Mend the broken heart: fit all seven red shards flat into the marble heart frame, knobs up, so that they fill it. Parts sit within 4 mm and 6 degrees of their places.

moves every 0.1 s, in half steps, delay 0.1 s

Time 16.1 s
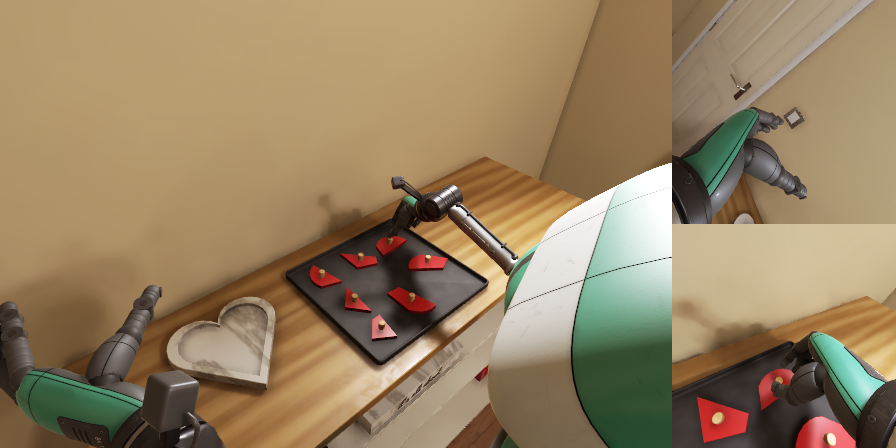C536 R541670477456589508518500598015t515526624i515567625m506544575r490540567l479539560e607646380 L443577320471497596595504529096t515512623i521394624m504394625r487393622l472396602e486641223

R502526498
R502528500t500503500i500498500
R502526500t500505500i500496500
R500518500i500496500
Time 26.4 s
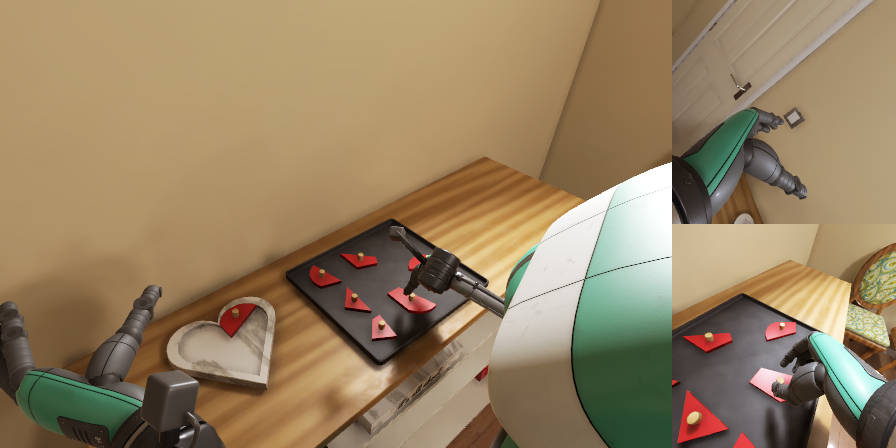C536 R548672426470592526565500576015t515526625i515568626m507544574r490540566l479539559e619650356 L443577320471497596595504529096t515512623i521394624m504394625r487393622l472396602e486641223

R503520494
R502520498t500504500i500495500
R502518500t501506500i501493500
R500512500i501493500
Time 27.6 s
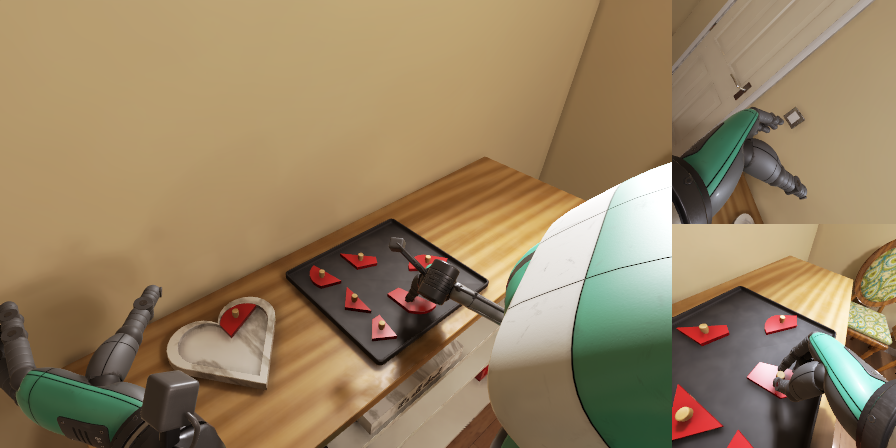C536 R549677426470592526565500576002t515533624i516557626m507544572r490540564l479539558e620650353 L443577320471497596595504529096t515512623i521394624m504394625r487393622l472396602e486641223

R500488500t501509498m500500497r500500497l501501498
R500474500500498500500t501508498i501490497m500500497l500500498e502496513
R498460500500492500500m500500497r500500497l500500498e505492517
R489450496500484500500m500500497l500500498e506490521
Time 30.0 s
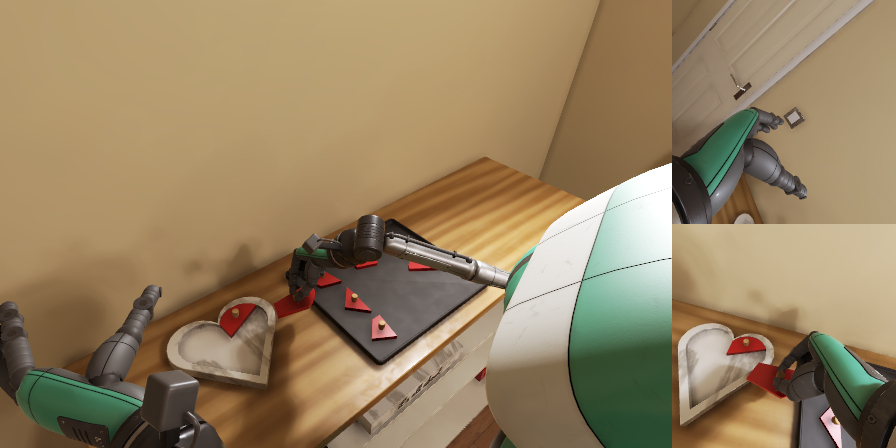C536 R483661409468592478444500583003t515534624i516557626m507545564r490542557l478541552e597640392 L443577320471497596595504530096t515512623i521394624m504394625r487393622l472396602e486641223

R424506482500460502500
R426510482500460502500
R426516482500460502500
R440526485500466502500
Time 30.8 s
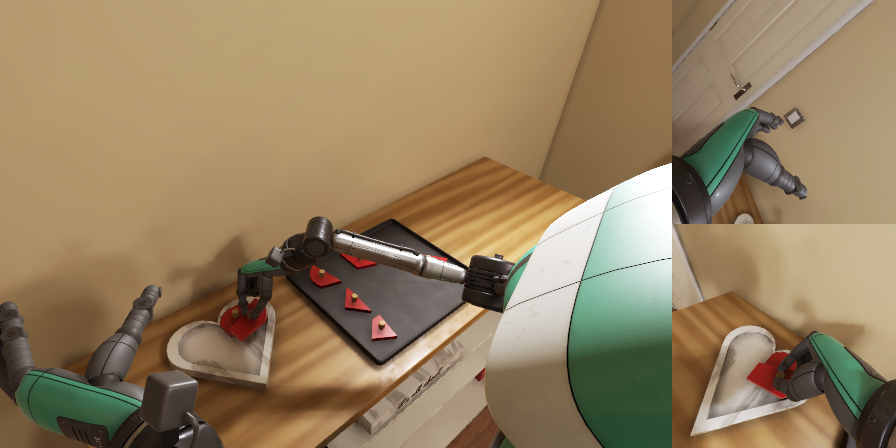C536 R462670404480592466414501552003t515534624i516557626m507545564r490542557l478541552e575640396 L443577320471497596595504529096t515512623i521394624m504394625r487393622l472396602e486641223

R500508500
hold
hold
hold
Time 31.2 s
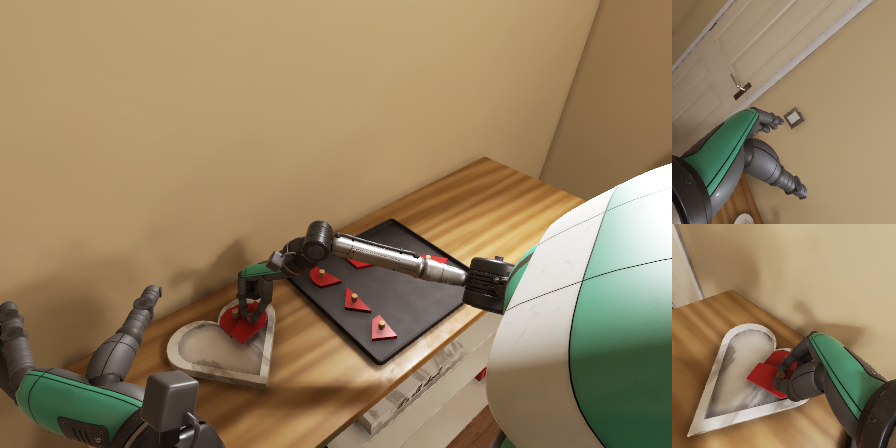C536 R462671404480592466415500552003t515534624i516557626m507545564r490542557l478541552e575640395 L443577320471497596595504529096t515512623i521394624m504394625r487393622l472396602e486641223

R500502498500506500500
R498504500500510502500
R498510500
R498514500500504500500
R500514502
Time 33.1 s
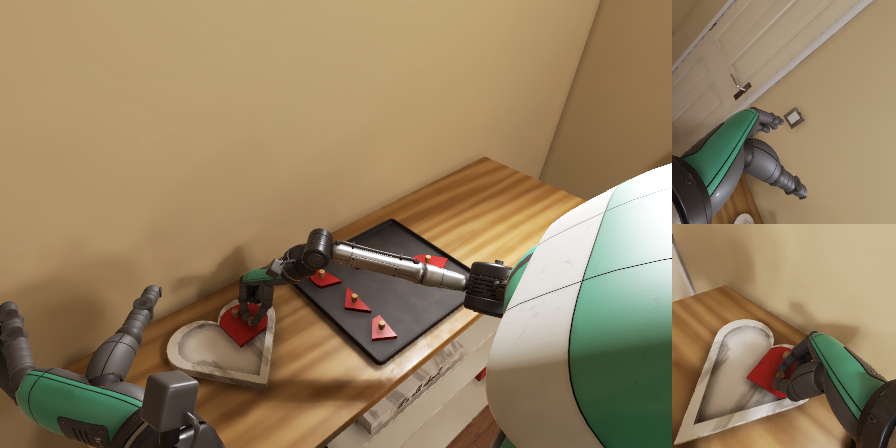C536 R461676405478592467416499555003t516533625i516557626m507545564r490542557l478541552e576642394 L443577320471497596595504529096t515512623i521394624m504394625r487393622l472396602e486641223

hold
hold
hold
Rt501504499i501496499
R500500498t501500500i500499500
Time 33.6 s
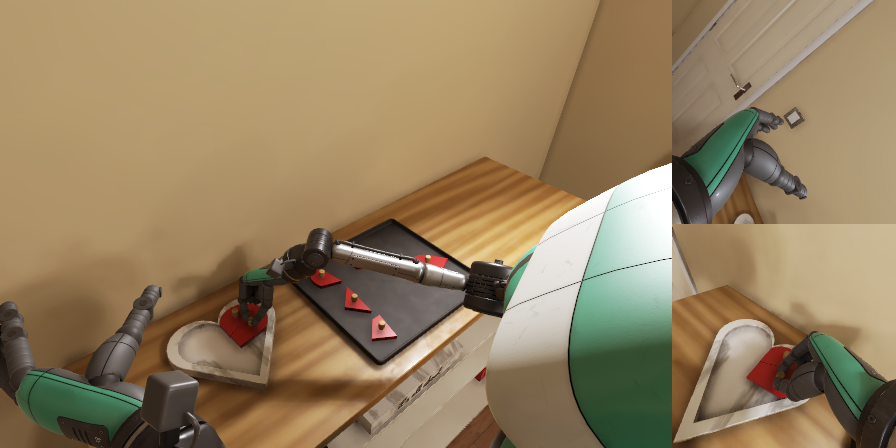C536 R461676405478592467416500554003t516533625i516557626m507545564r490542557l478541552e576642394 L443577320471497596595504529096t515512623i521394624m504394625r487393622l472396602e486641223

Rt500499500i500501500
Rt500498500i500501500
R502496500t500498500i500502500
R502494500t500497500i500503500
Rt500493500i499510499m500500502r500499502l500500502
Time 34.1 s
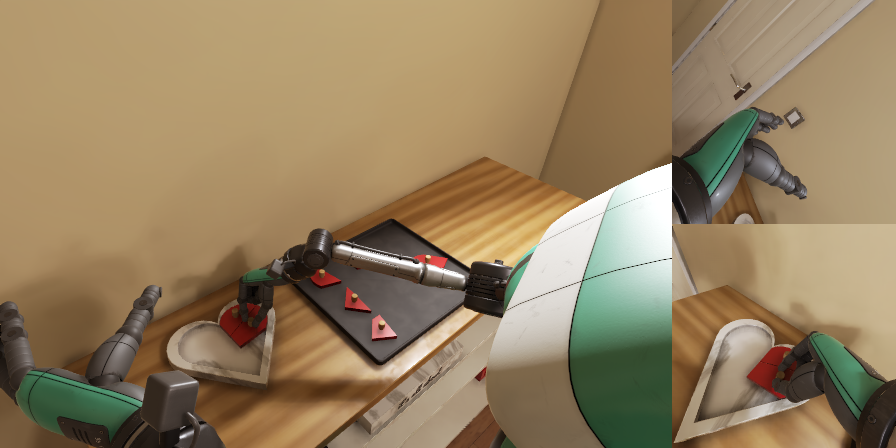C536 R461675405478592467416499554007t516531625i516559626m507545564r490542557l478541552e576641394 L443577320471497596595504529096t515512623i521394624m504394625r487393622l472396602e486641223

Rt500495500i499508499m500497504r500497504
Rt499498499m500498505r500498506l501497504
Rm500500503l501498504
Rt500501500m500500502r500501503l500500503
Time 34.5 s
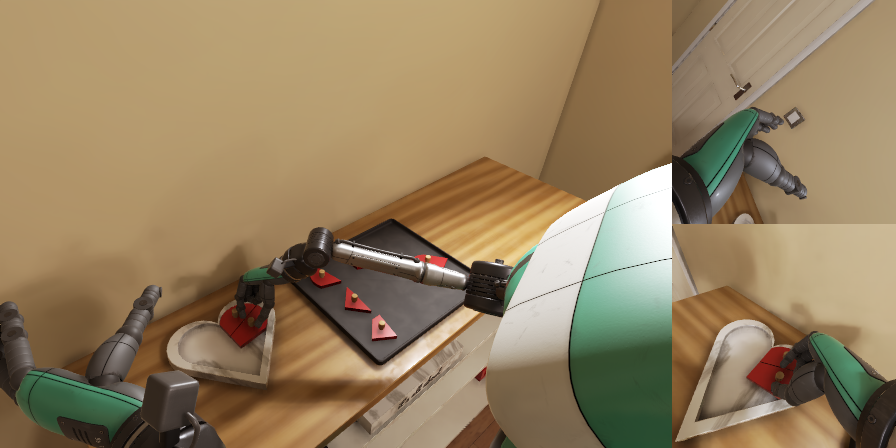C536 R462675405478592467416500554014t515526625i515567625m507543568r490540561l478540555e576641394 L443577320471497596595504529096t515512623i521394624m504394625r487393622l472396602e486641223

R500490500m500500502r500500502l500500503
R500478500r500500502
R500464500502496498500m500500502r500500502
R502460500505488497500m500500502
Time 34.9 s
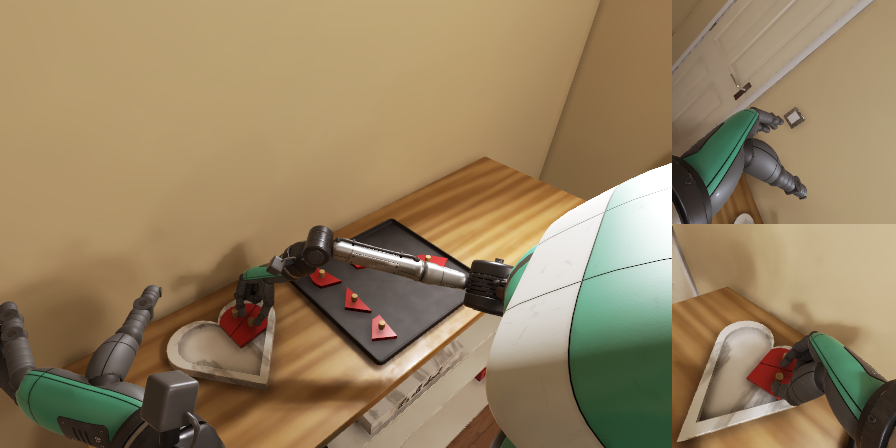C536 R462672405478592467416500554014t515527625i515568625m507543570r490540565l478539559e576640395 L443577320471497596595504529096t515512623i521394624m504394625r487393622l472396602e486641223

R509460504507478495500m499500502
R517466507511470496500m499500502
R527472509513464494500
R533478510515462495500m500501502
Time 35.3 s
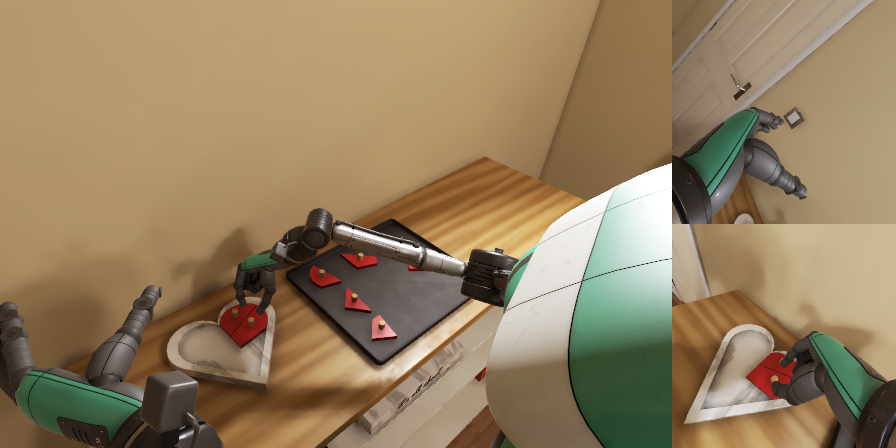C536 R464665406486594470408499539014t515527625i515568625m506543573r490540566l478539559e576636399 L443577320471497596595504529096t515512623i521394624m504394625r487393622l472396602e486641223

R537482511515462495500
R537488511515462497500
R536490513514464499500
R538494513514464499500
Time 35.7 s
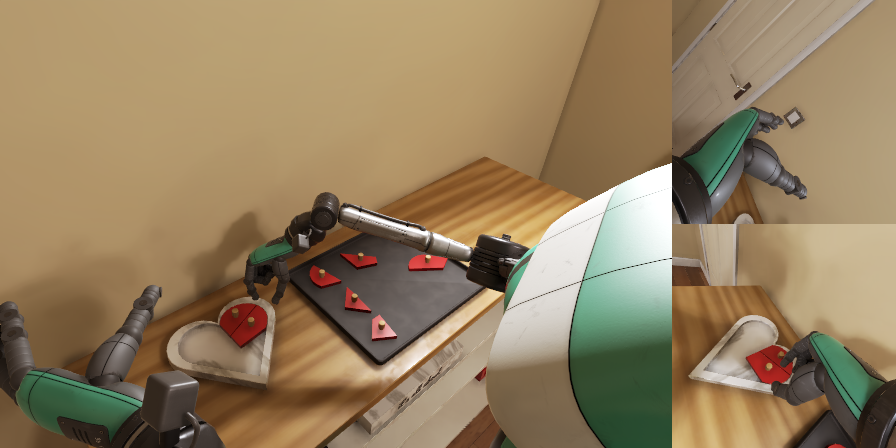C536 R471662409496597478401499514014t515527625i515568625m506543574r490540566l478539559e579631402 L443577320471497596595504529096t515512623i521394624m504394625r487393622l472396602e486641223

R541494512514464499500
R541494512516462499500
R541496512516462501500
R541498512516462503500
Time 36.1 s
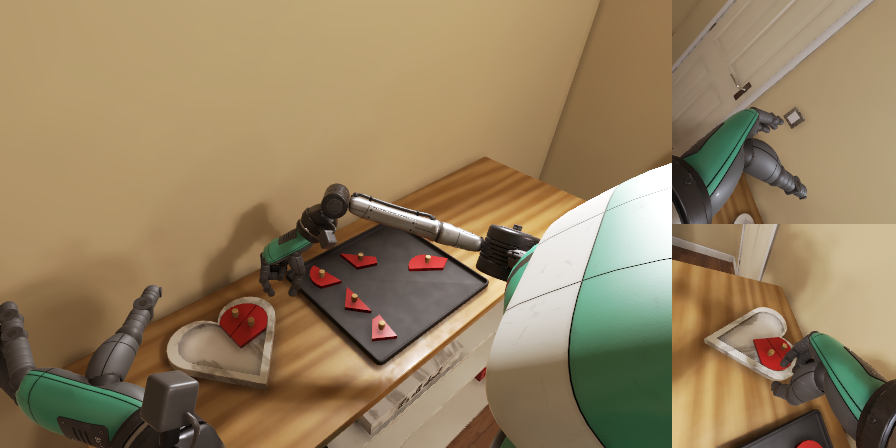C536 R479661411501599487400499492014t515527625i515568625m506543574r490540566l478539559e583628404 L443577320471497596596504529096t515512623i521394624m504394625r487393622l472396602e486641223

R541498512514464503500
R540498514514464503500
R540500514513464505500
R542500514515464507500
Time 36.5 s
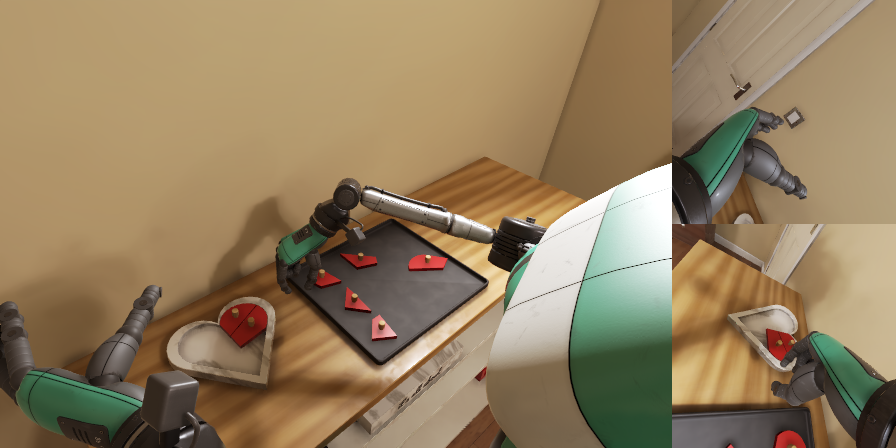C536 R487661414501600497406500467014t515527625i515568625m506543574r490540566l478539559e588624405 L443577320471497596596504529096t515512623i521394624m504394625r487393622l472396602e486641223

R543502512515462507500
R543500512513462506500
R543502512513462508500
R544502514512464510500
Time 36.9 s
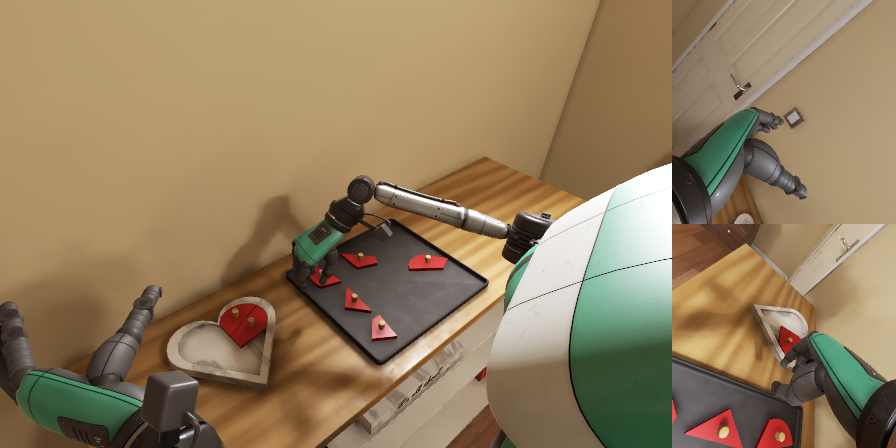C536 R496661417494600507419500441014t515527625i515568625m506543574r490540566l478539559e595622405 L443577320471497596596504529096t515512623i521394624m504394625r487393622l472396602e486641223

R544504512512464510500
R542506514510464510500
R543508512510462510500
R542508514508462510500
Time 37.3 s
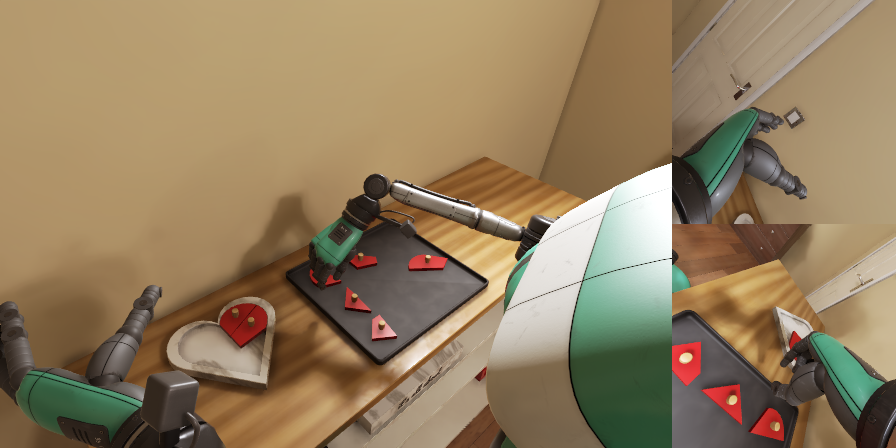C536 R504662420484598513437499422014t515527625i515568625m506543574r490540566l478539559e600624402 L444577320471497596596504529096t515512623i521394624m504394625r487393622l472396602e486641223

R542510514508464512500
R542512514508464514500
R540518514508464514500
R536522513506462513500e509504494
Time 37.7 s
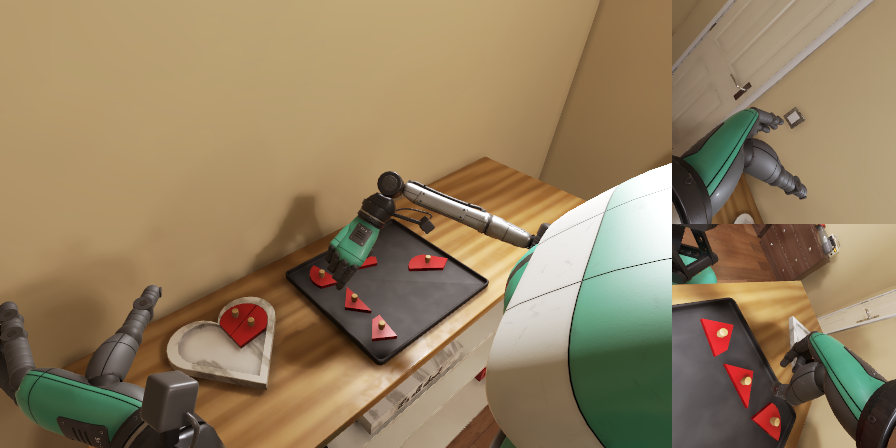C536 R512664422471595512459499409014t515527625i515568625m506543574r490540566l478539559e604627399 L443577320471497596596504529096t515512623i521394624m504394625r487393622l472396602e486641223

R529526509504466511500
R519524508504472509500
R507522503503482507500
R502516500
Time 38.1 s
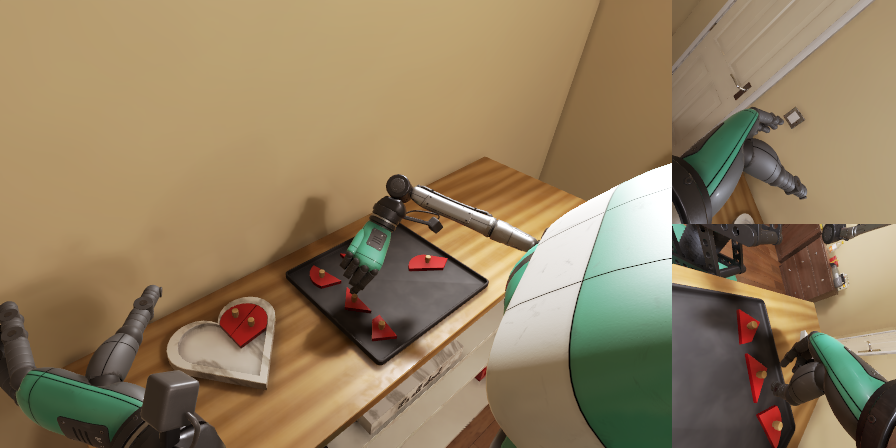C536 R516668424462592508478500403014t515527625i515568625m506543574r490540566l478539559e604627399 L443577320471497596595504529096t515512623i521394624m504394625r487393622l472396602e486641223

R500512500
hold
R500502500
hold
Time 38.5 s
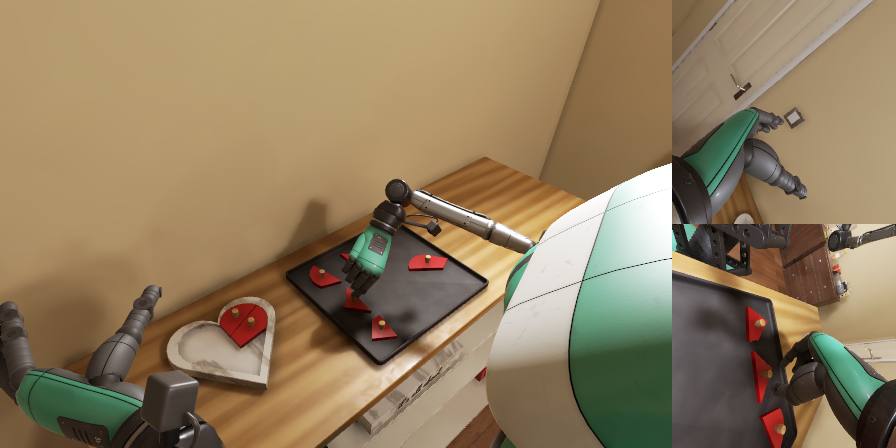C536 R517671424461592507481500402014t515527625i515568625m506543574r490540566l478539559e604628399 L443577320471497596595504529096t515512623i521394624m504394625r487393622l472396602e486641223

hold
R500508500
R498516500
R498522500500498500500
R500524500t500503500i500497500
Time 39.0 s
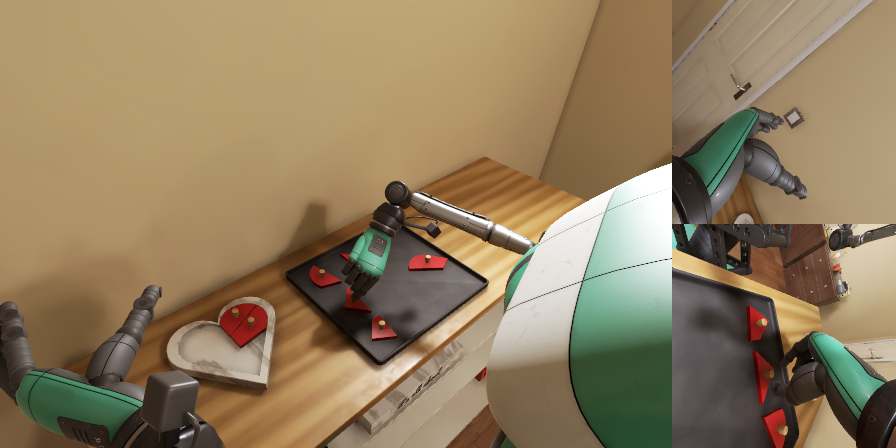C536 R516673424461592507481500402014t515527625i515568625m506543574r490540566l478539559e603628398 L443577320471497596595504529096t515512623i521394624m504394625r487393622l472396602e486641223

R500520500t500506500i500495500
R500516498i500495500
R500508500t499505500i500495500
R500506500t500505500i501495500
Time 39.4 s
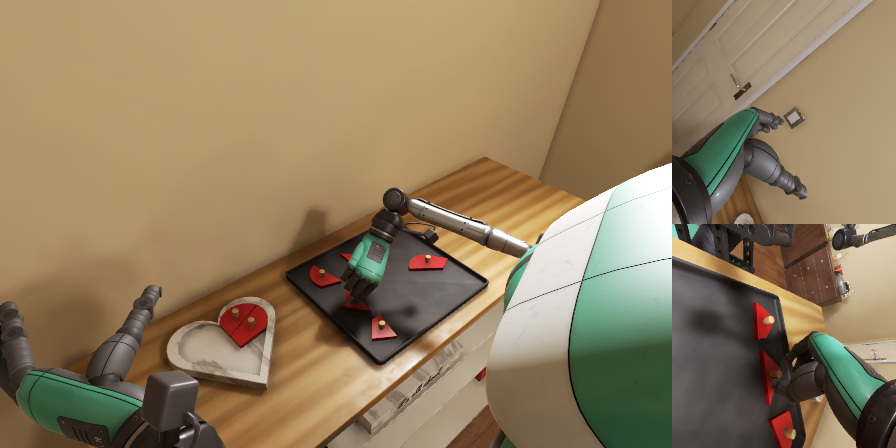C536 R516677424461592507482500402007t515532625i515563626m506544574r490540566l478539559e603629398 L443577320471497596595504529096t515512623i521394624m504394625r487393622l472396602e486641223

Rt500505500i501495500
Rt500505500i501494500
Rt500503499i500497499
Rt501507497i501493497m500500497r500500498l501500498
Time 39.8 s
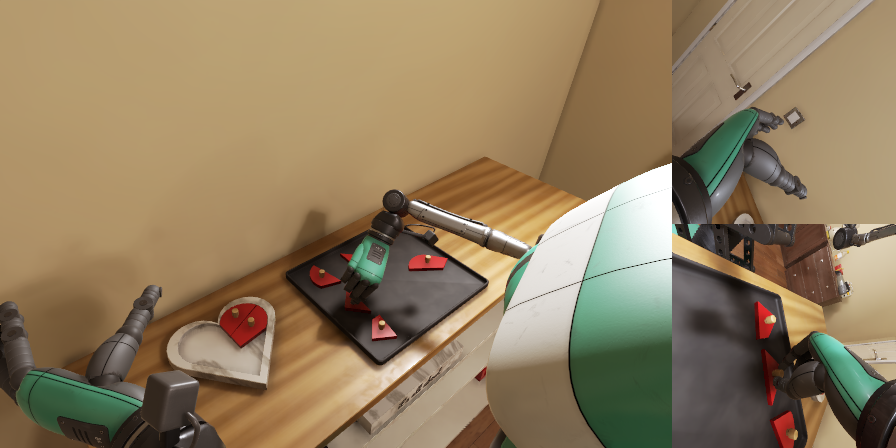C536 R516677424461592507482500402002t515535625i516560626m506544574r490540566l478539559e603630398 L443577320471497596595504529096t515512623i521394624m504394625r487393622l472396602e486641223

Rt501508497i501493497r500500497
R500496500t501510497i501491497m500500497l501500497
R500488500m500500497r500500497
R498472498500502500500m500500497r500500497l501500498
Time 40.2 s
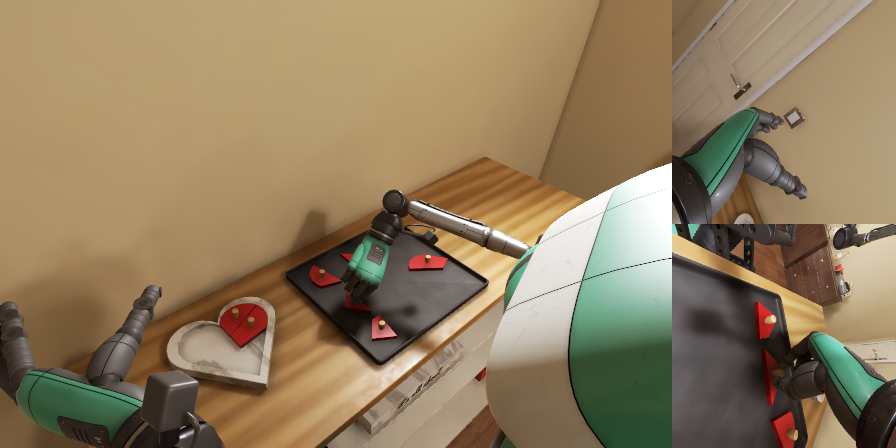C536 R516677424461592507482500402001t515535624i516559625m506544571r490540563l479539557e603629398 L443577320471497596595504529096t515512623i521394624m504394625r487393622l472396602e486641223

R496452497500506500500i501491498m500500497l500500498
R480440486500514500500t500508498m500500497r500500497l500500498
R453436467500522500500e499488506
R426446448500528500500m500500497r500501498l500501498e488490510
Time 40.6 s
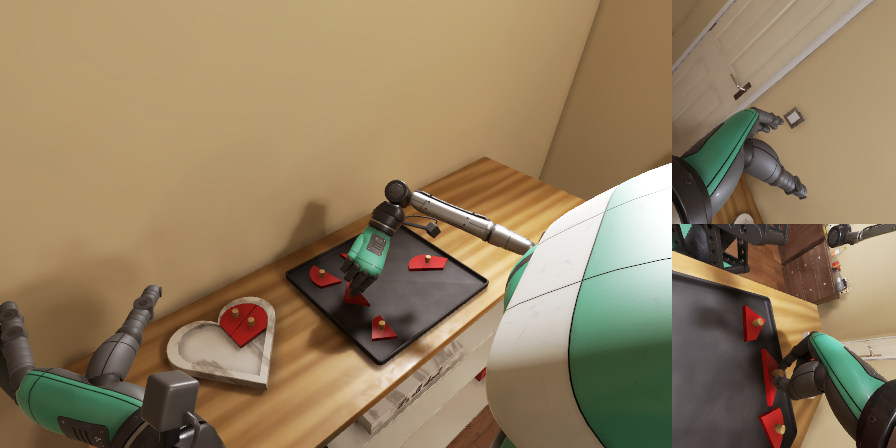C536 R514668423461592510476500403002t515535625i516559626m506544568r490540560l479539554e604628399 L444577320471497596595504529096t515512623i521394624m504394625r487393622l472396602e486641223

R410462436500530500500e477492514
R401482431500530502500
R397490430500530502500t501509497m500500499r500501499l500501499
R397496430500532502500
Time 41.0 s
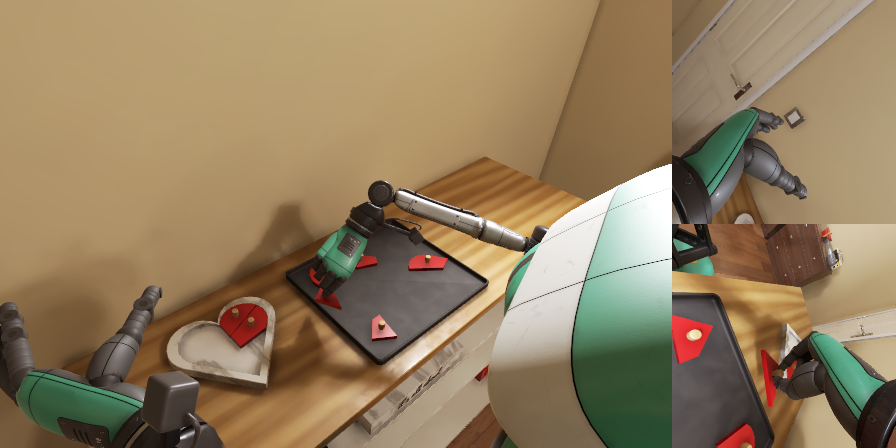C536 R496661411465592518456501410002t515535625i516559626m506544565r490541559l478540553e597626402 L443577320471497596595504530096t515512623i521394624m504394625r487393622l472396602e486641223

R399500430500532502500
R399508428500532502500
R399518428500532502500
R416530440500528502500
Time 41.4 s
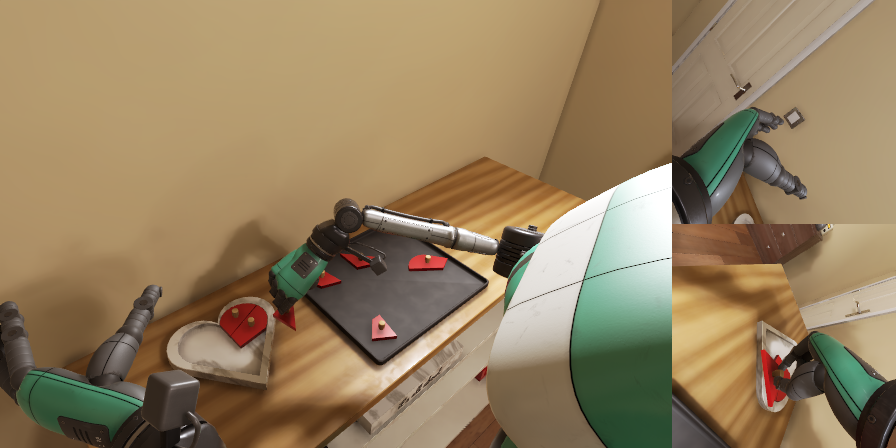C536 R476662398470592525438501422002t515535624i516559626m506544565r490541558l478541552e583631402 L444577320471497596595504530096t515512623i521394624m504394625r487393622l472396602e486641223

R444540461499518504500
R473540481500510502500
R493532495
R498518498
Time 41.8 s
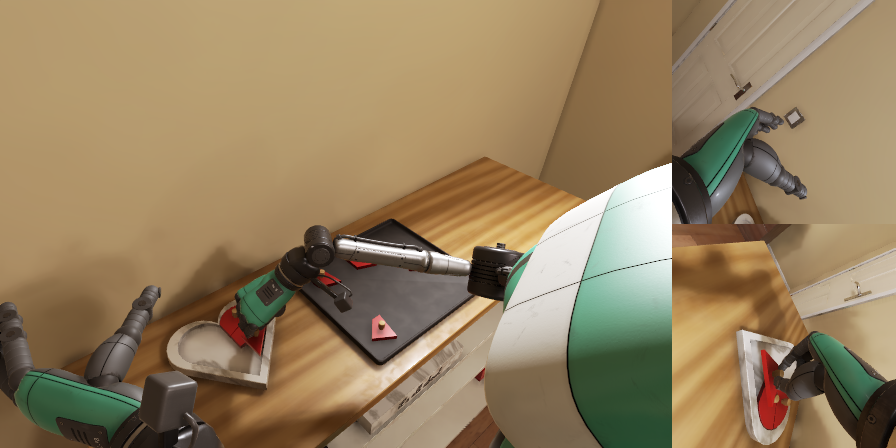C536 R466669391472592528429500430002t515535624i516559626m506544565r490541558l478541552e577636399 L443577320471497596595503530096t515512623i521394624m504394625r487393622l472396602e486641223

R500510500
hold
hold
hold
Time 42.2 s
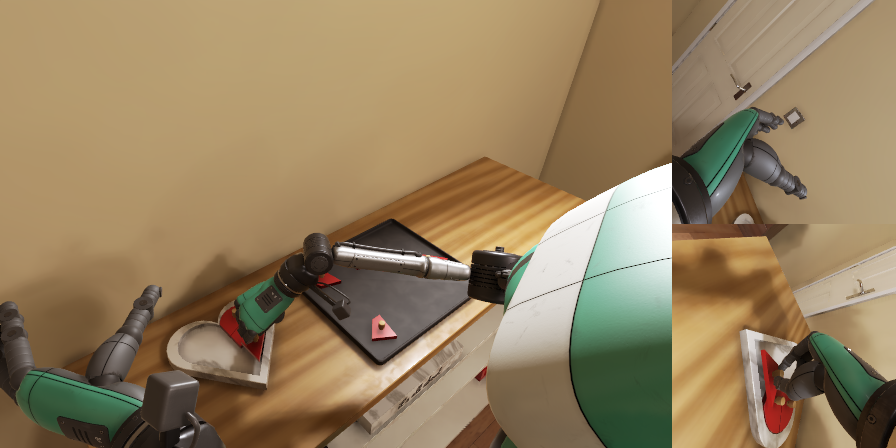C536 R466671391472592528429500430002t515535624i516559626m506544565r490541558l478541552e577637398 L443577320471497596595504529096t515512623i521394624m504394625r487393622l472396602e486641223

R500502498497496504500
R498506498493492507500
R500510498
R500512500
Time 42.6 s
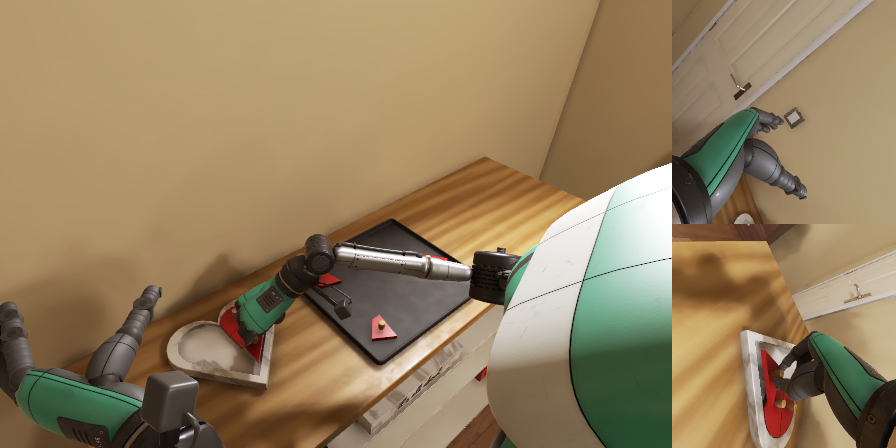C536 R466673390469592524431496428002t515535624i516559626m506544565r490541558l478541552e578638397 L443577320471497596595504529096t515512623i521394624m504394625r487393622l472396602e486641223

R500512500
R502512502
R503510505
R503508507
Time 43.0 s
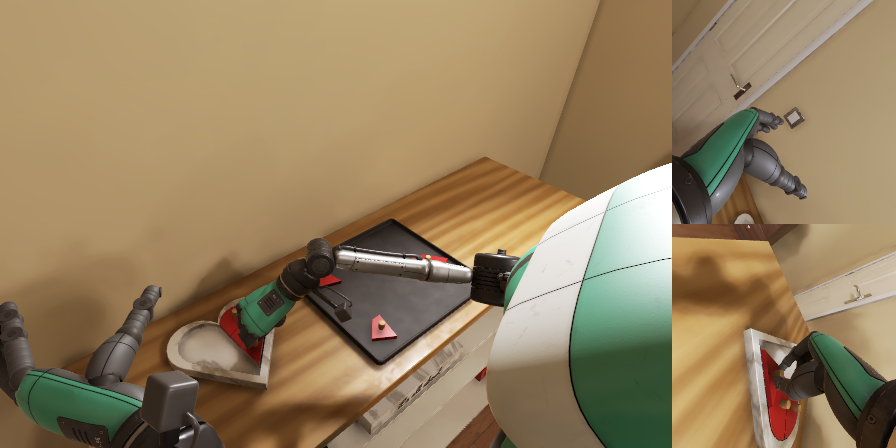C536 R466675391469592524431496427002t515535624i516559626m506544565r490541558l478541552e578638397 L443577320471497596595504529096t515512623i521394624m504394625r487393622l472396602e486641223

R501504504
hold
hold
R500500500
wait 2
R498498502498500500500
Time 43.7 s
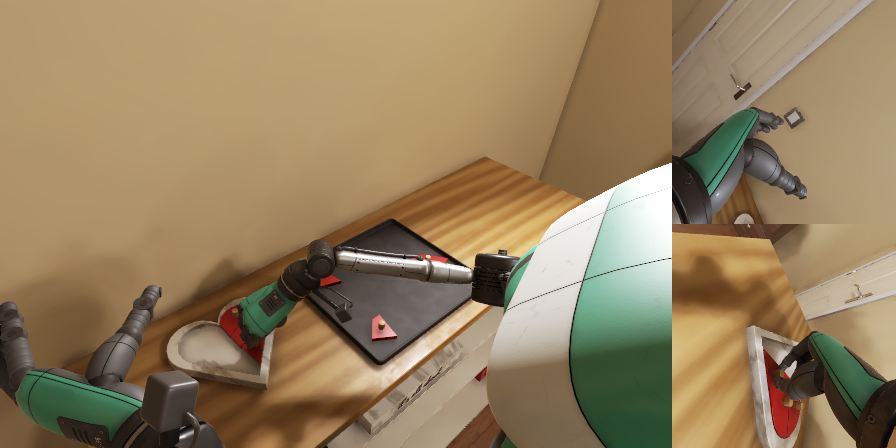C536 R466676391469592524431496427001t515535624i516559626m506544565r490541558l478541552e579638397 L443577320471497596595504529096t515512623i521394624m504394625r487393622l472396602e486641223

hold
hold
hold
R500500502500498500500
R500500502498496502500
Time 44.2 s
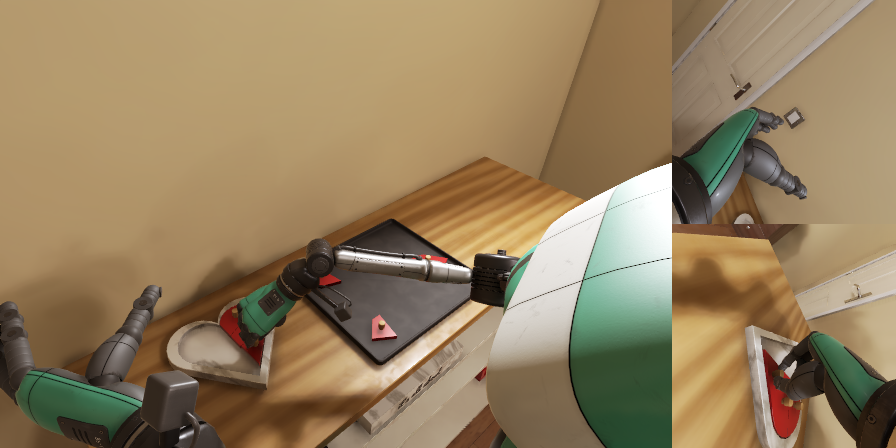C536 R466676392469592523431495427001t515535624i516559626m506544565r490541558l478541552e578638397 L443577320471497596595504529096t515512623i521394624m504394625r487393622l472396602e486641223

R500500502
hold
hold
Rt501506499i501493498r500501500
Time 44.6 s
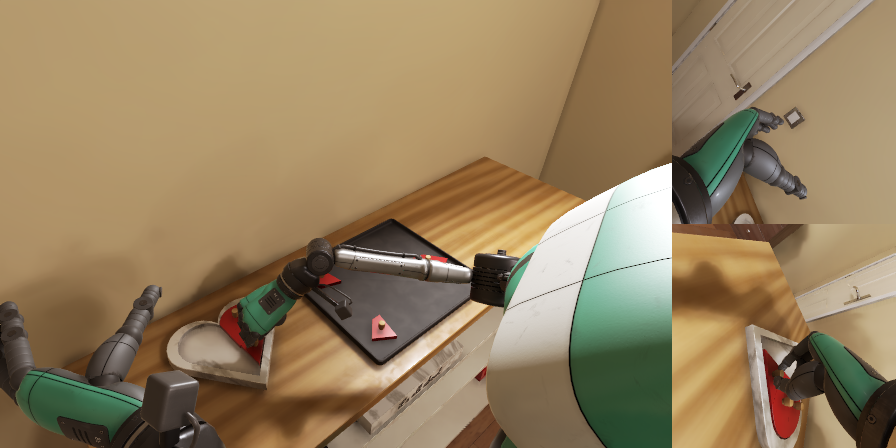C536 R466676392468592522433494426001t515535624i516559626m506544565r490541558l478541552e578638397 L443577320471497596595504529096t515512623i521394624m504394625r487393622l472396602e486641223

R500500500t500502499i500498499
Rt500499500i500501500r500499500
R500498500t500499500i500501500r500499500
R500496500t500498500i500502500
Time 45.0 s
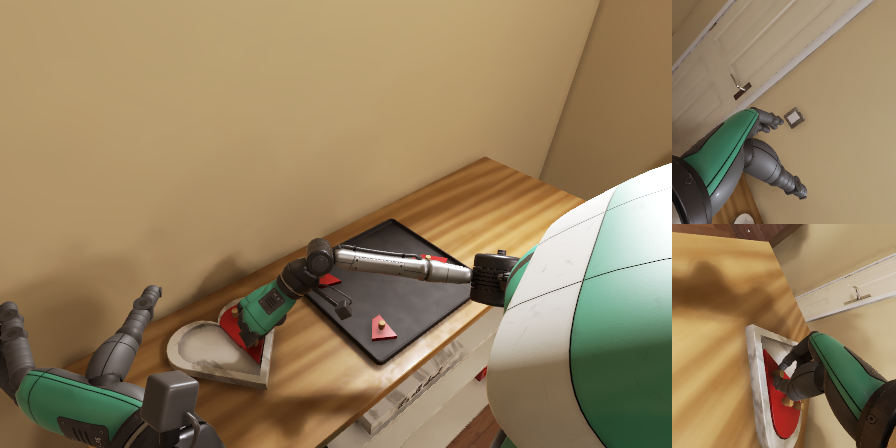C536 R466676392468592522433494426003t515534624i515560626m506544565r490541558l478541552e578638397 L443577320471497596595504529096t515512623i521394624m504394625r487393622l472396602e486641223

R500494500t500498500i500502500
Rt500495500i499506500m500500502r500500501l500500501
Rt500493500i499507500m500501503r500500502l500500503
Rm500500504r500499506l500499503
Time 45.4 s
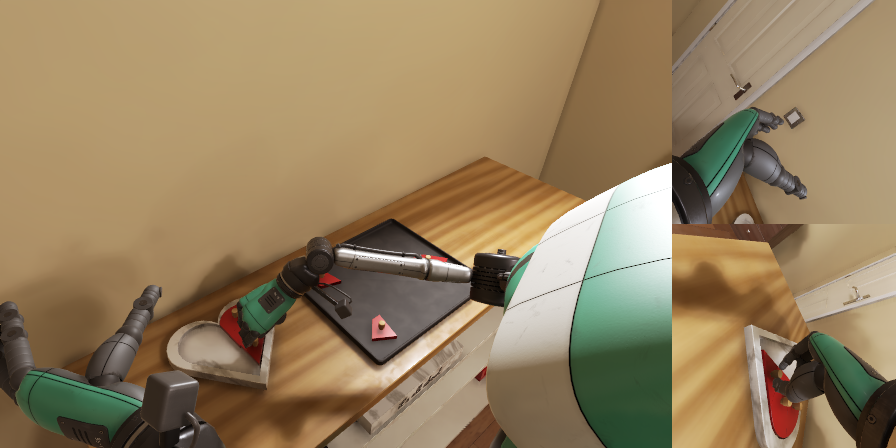C536 R466675392468592522433494426011t515529625i515566626m506544566r490541559l478541553e578638397 L443577320471497596595504529096t515512623i521394624m504394625r487393622l472396602e486641223

Rt500497500i500502500m500500504
Rr500500504l501498503
R500492500i500499499m500500502r500500502l501499503
R500478500m500500502r500500502l501499503
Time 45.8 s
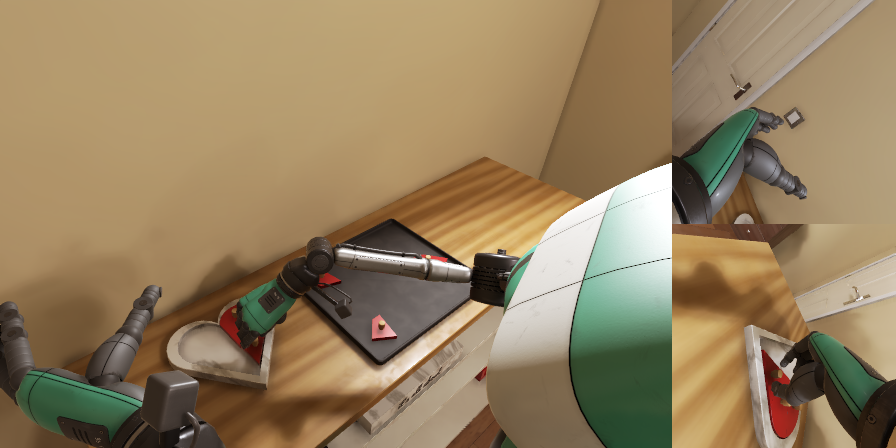C536 R466675392468592522433494426015t515526625i515568626m507544570r490540564l478539556e578638397 L443577320471497596595504529096t515512623i521394624m504394625r487393622l472396602e486641223

R508460501500496500500m500500502
R522446504500488498500m500500502l500500502
R543444510502478498500m500500502
R568456517502470498500e547466519
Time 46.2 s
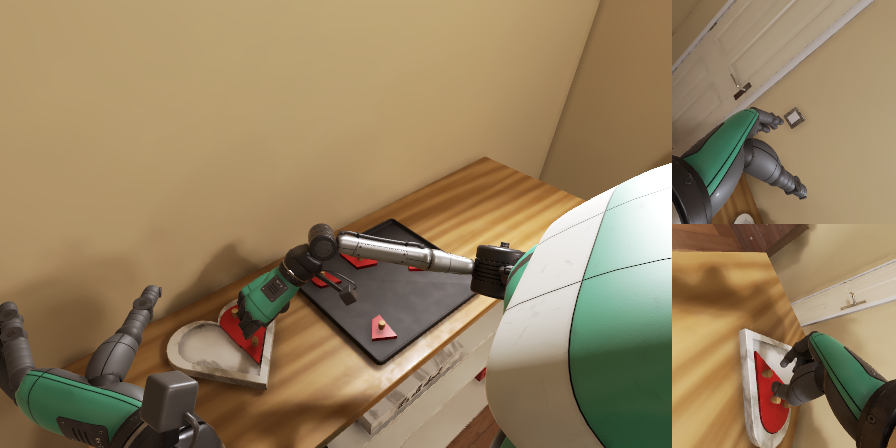C536 R470665393467592520438495421015t515526625i515567625m507544573r490540566l479539559e580634400 L443577320471497596595504529096t515512623i521394624m504394625r487393622l472396602e486641223

R588472520502466498500
R598484522500464498500m500500501
R600492523500462498500
R598496522502462498500
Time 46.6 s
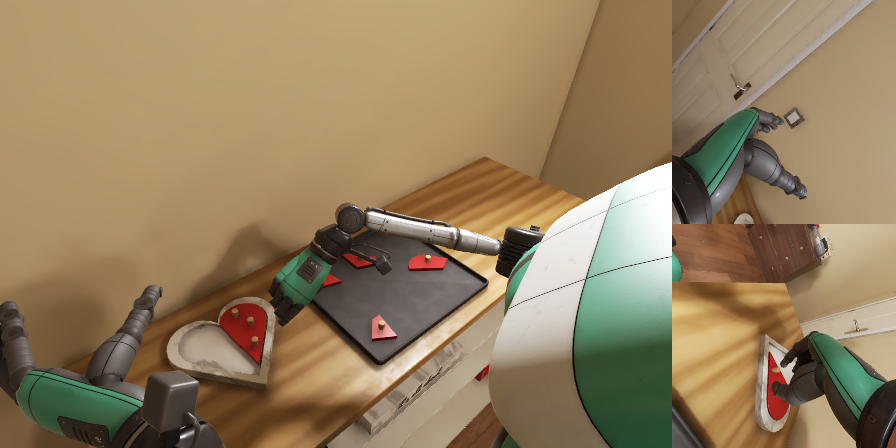C536 R488661396463592513459496409015t515526625i515567625m507544574r490540566l479539560e594626403 L444577320471497596596504529096t515512623i521394624m504394625r487393622l472396602e486641223

R597500524502464498500
R599502525503464496500
R600504523503464496500
R598508522503464496500
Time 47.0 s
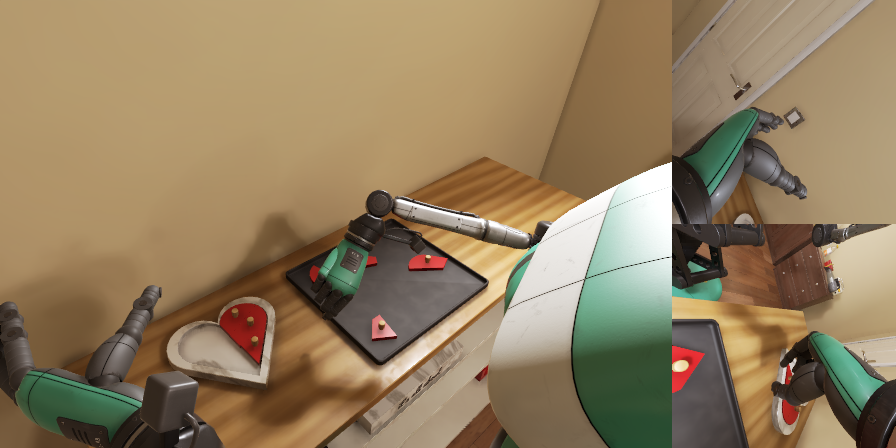C536 R507661400461592505483498401015t515526625i515567625m507544574r490540566l479539560e605624400 L443577320471497596596504529096t515512623i521394624m504394625r487393622l472396602e486641223

R598514522503464496500
R596522522502464498500
R584530520502466498500
R562538516500472498500
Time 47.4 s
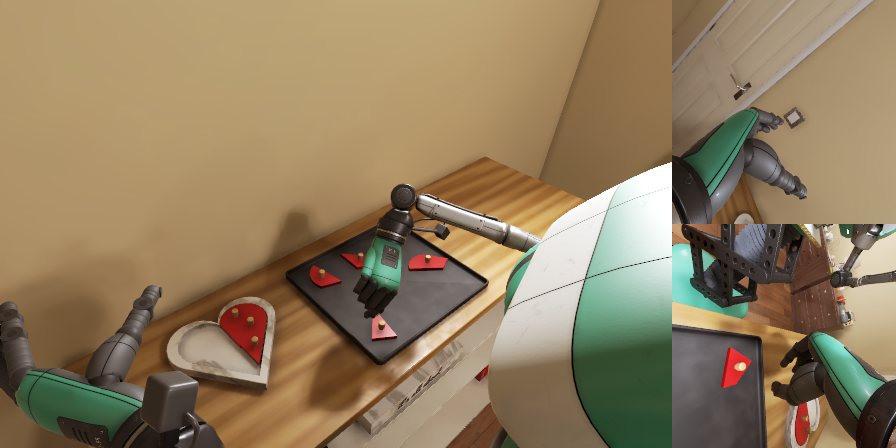C536 R525664404461592497507500400015t515526625i515567625m507544574r490540566l479539560e612627395 L443577320471497596596504529096t515512623i521394624m504394625r487393622l472396602e486641223

R537536509501480496500
R516530503
R504518501
R500510500
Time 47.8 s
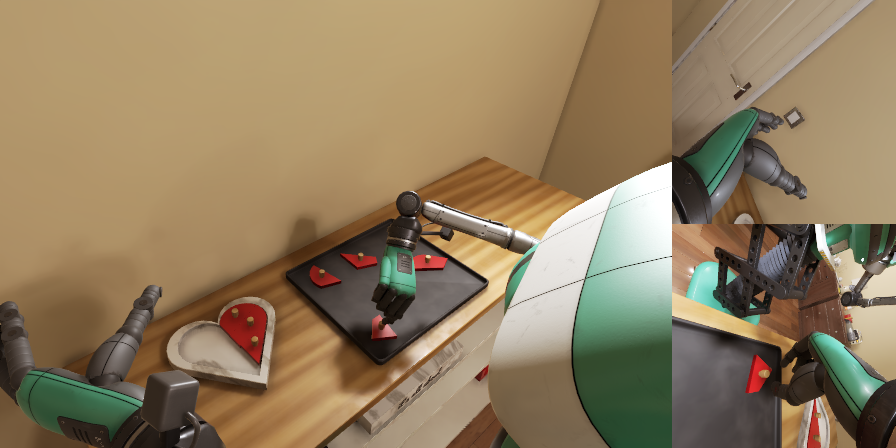C536 R530670405463593494516500401015t515526625i515567625m507544574r490540566l479539560e613627394 L443577320471497596595504529096t515512623i521394624m504394625r487393622l472396602e486641223

hold
hold
hold
R502508500
R502516500
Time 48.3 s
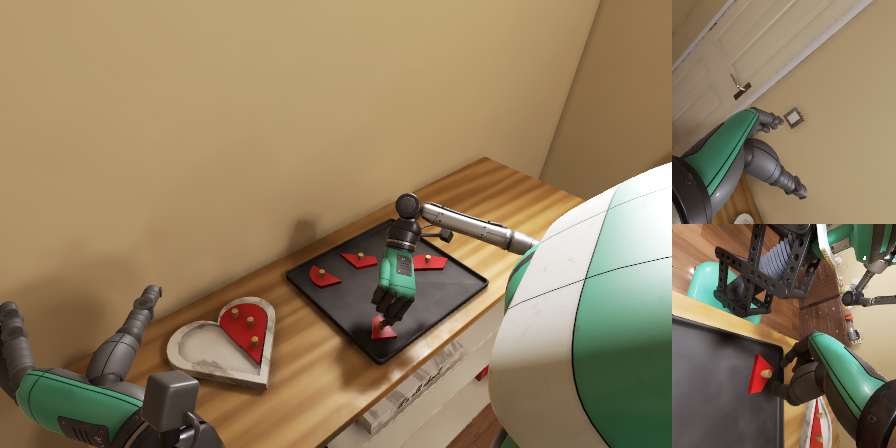C536 R530671405463593494516500401015t515526625i515567625m507544574r490540566l479539560e613627394 L443577320471497596595504529096t515512623i521394624m504394625r487393622l472396602e486641223

R502524498
R502524498t500504500i500498500
R502522498t500506500i500496500
R500516500
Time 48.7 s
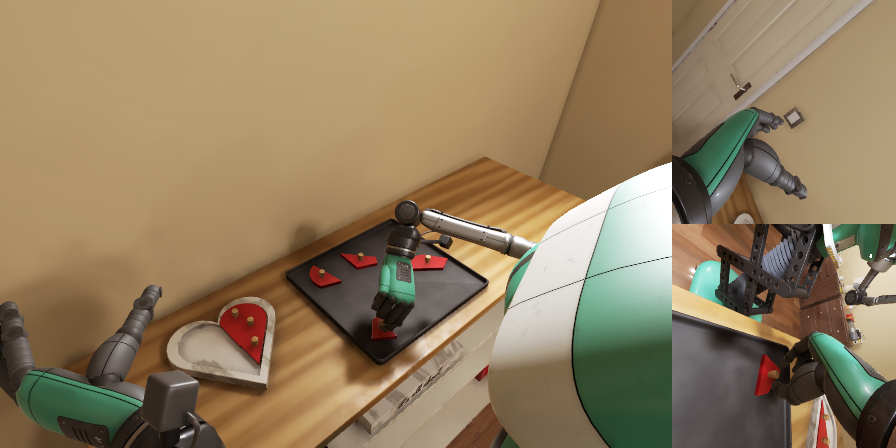C536 R530676405463593494516500401011t515529625i515566625m507544574r490540566l479539560e613628393 L443577320471497596595504529096t515512623i521394624m504394625r487393622l472396602e486641223

R498510500t500505500i500496500
Rt500505500i500496500
R500502500t500505500i501496500
Rt500505500i501496500
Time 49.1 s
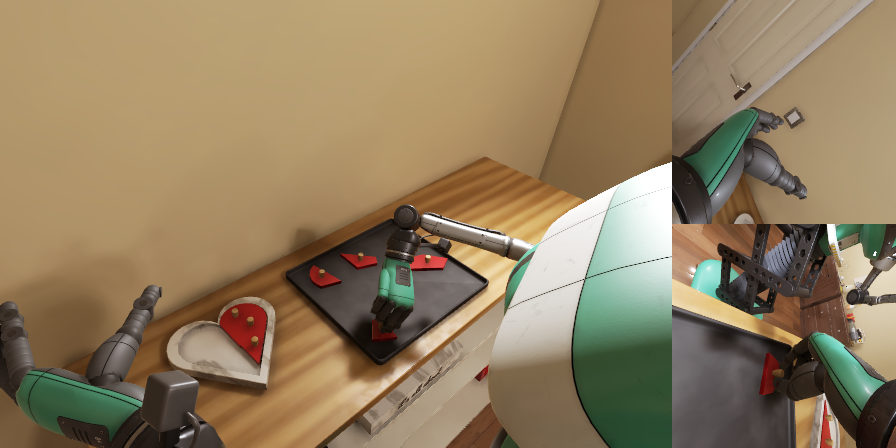C536 R530677405463593494516500401003t515535625i515561625m507544574r490540566l479539560e613628393 L443577320471497596595504529096t515512623i521394624m504394625r487393622l472396602e486641223

Rt500502499i500499499
Rt501506498i501494498m500500499r500500499l500500499
Rt501507497i501493498m500500497r500500497l501500497
R500494500
R500488500m500500497r500500497l501501497
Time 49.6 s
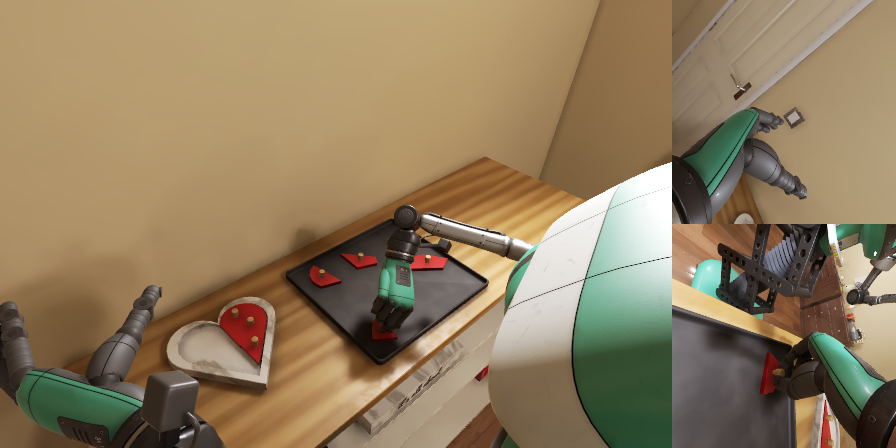C536 R530677405463593494516500401001t515536624i516561625m507544572r490540564l479539558e613628393 L443577320471497596595504529096t515512623i521394624m504394625r487393622l472396602e486641223

R500476500500502500500m500500497r500500497l500500497
R500464498500506500500m500500497
R494458497500516500500m500500497r500500497l500500498
R487458494500528500500
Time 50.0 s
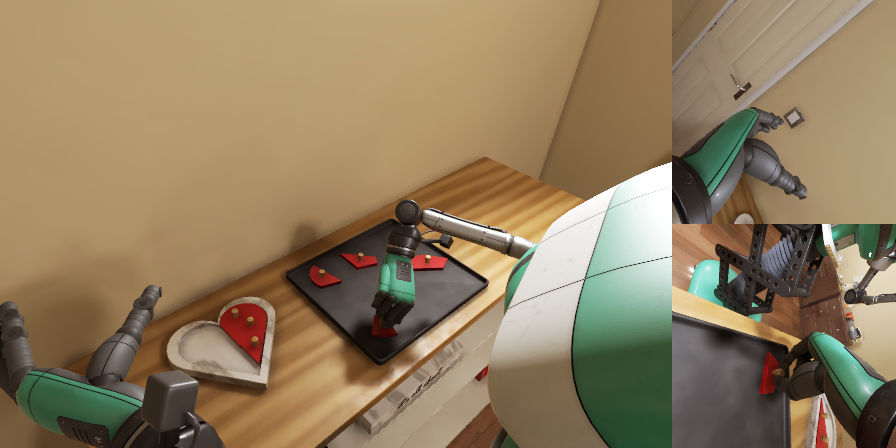C536 R530673405463593494514500401001t515536624i516561625m507544569r491540561l479539555e613628393 L443577320471497596595504529096t515512623i521394624m504394625r487393622l472396602e486641223

R476462489500536500500m500500497r499501498l500501499
R466468486500540500500
R459474482500542500500e506508491
R455480481500542502500m500500498r500501499l500501499e505506493
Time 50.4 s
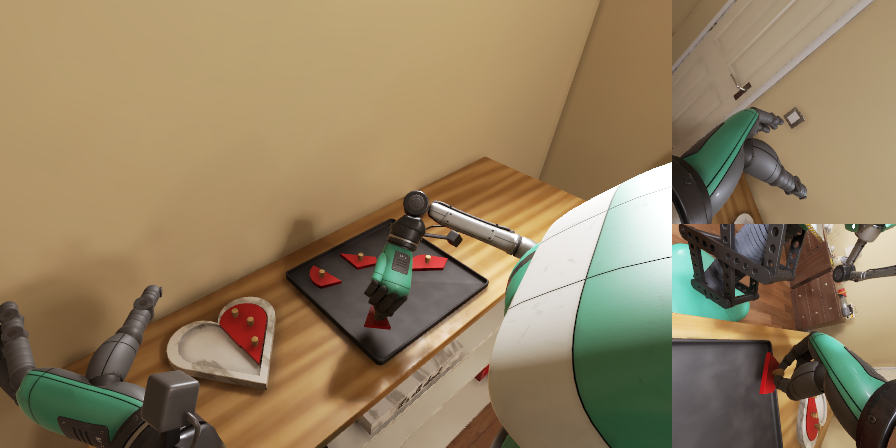C536 R526666403463593503492500400001t515536624i516561625m507544566r490541559l479540553e615630391 L444577320471497596595504529096t515512623i521394624m504394625r487393622l472396602e486641223

R455484481500542502500e501508492
R453488481500542502500
R451488481500542502500
R451492479500542500500
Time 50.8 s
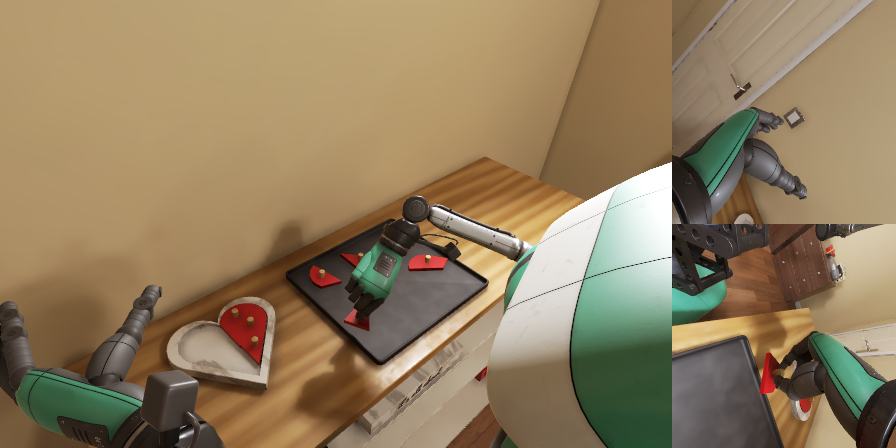C536 R515662400465593515460500408001t515536624i516561625m507544564r490541558l478541552e615632389 L444577320471497596595504529096t515512623i521394624m504394625r487393622l472396602e486641223

R451492479500542500500
R451494481500540502500
R451496481500540502500
R451498481500542502500
